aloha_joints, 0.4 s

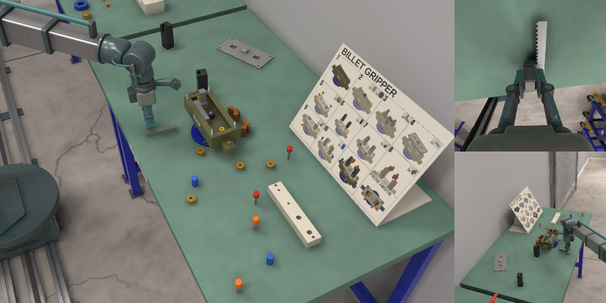R joints 45 86 114 128 0 -86 -35, 544 -494 47, 0 1 -100, -17 -99 -1, 18. Torso joints 678. Base. Camera 265 -1537 1027, 32 61 -73, 89 -46 0
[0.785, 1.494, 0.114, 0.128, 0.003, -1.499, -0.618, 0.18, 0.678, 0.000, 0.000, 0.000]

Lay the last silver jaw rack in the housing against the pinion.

[0.785, 1.569, 0.113, 0.126, 0.002, -1.573, -0.618, 0.09, 0.679, 0.000, 0.000, 0.000]
